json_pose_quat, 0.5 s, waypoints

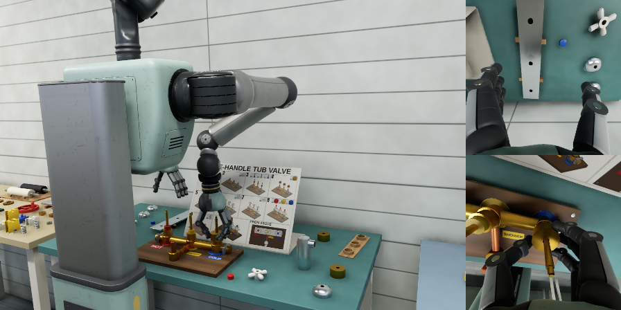R 308 -84 78, 1 -5 -100, 31 -95 5, 36, tips 0 -24 143, 23 22 145, 0 30 147, -23 11 143. L 537 269 135, 1 0 -100, 8 100 0, 126, tips 0 76 145, 23 -73 146, 0 -74 147, -23 -75 147. Base. Camera -732 -697 545, 88 45 -17, 45 -89 -4
{"right": {"position": [0.308, -0.084, 0.078], "rotation": [0.026, 0.987, 0.159, 0.000], "gripper": 0.036, "thumb": [0.000, -0.024, 0.143], "index": [0.023, 0.022, 0.145], "middle": [0.000, 0.030, 0.147], "ring": [-0.023, 0.011, 0.143]}, "left": {"position": [0.537, 0.269, 0.135], "rotation": [0.005, 0.042, 0.999, 0.000], "gripper": 0.126, "thumb": [0.000, 0.076, 0.145], "index": [0.023, -0.073, 0.146], "middle": [0.000, -0.074, 0.147], "ring": [-0.023, -0.075, 0.147]}, "base": [0.000, 0.000, 0.000]}

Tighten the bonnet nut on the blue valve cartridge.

{"right": {"position": [0.315, -0.085, 0.079], "rotation": [0.026, 0.928, -0.371, -0.013], "gripper": 0.022, "thumb": [0.000, 0.010, 0.126], "index": [0.023, 0.003, 0.139], "middle": [0.000, 0.001, 0.137], "ring": [-0.023, 0.008, 0.142]}, "left": {"rotation": [0.005, 0.042, 0.999, 0.001], "thumb": [0.000, 0.075, 0.145], "index": [0.023, -0.074, 0.146], "ring": [-0.023, -0.074, 0.147]}}
